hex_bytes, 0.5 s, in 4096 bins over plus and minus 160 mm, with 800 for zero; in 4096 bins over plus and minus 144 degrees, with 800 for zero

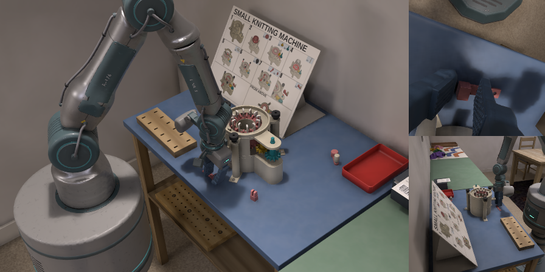R -72 1131 1211, -12 97 22, -63 -24 74, 25. Base. Camera 1160, -5 63 77, 100 8 0

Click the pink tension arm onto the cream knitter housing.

80B7CB8727FD8007FFFFF800800800
